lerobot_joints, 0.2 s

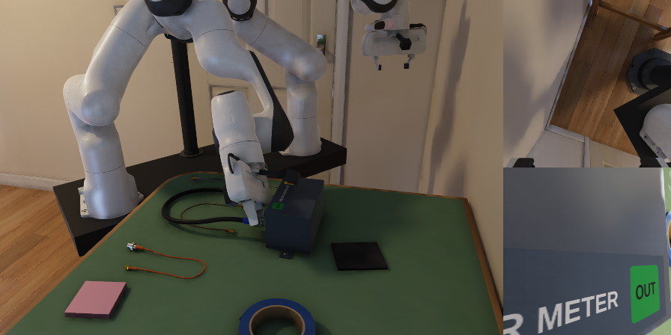R joints -89 -42 123 133 80 -2 102, 594 -186 44, 64 -17 -75, 52 -62 59, 27. L joints -71 -55 26 161 32 73 86, 300 537 206, 14 -8 -99, -49 -87 0, 80. Camera 1194 -554 495, -77 47 -43, 53 84 -4
{"right_j1.pos": -89.1, "right_j2.pos": -42.3, "right_j3.pos": 122.9, "right_j4.pos": 133.2, "right_j5.pos": 79.6, "right_j6.pos": -2.0, "right_j7.pos": 101.6, "right_grip.pos": 34, "left_j1.pos": -70.9, "left_j2.pos": -54.7, "left_j3.pos": 26.5, "left_j4.pos": 160.8, "left_j5.pos": 32.0, "left_j6.pos": 72.7, "left_j7.pos": 85.7, "left_grip.pos": 100}

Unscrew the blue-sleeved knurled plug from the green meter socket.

{"right_j1.pos": -89.3, "right_j2.pos": -41.0, "right_j3.pos": 122.6, "right_j4.pos": 133.4, "right_j5.pos": 79.4, "right_j6.pos": -0.5, "right_j7.pos": 101.4, "right_grip.pos": 34, "left_j1.pos": -70.8, "left_j2.pos": -54.8, "left_j3.pos": 26.5, "left_j4.pos": 160.8, "left_j5.pos": 32.0, "left_j6.pos": 72.8, "left_j7.pos": 85.8, "left_grip.pos": 100}
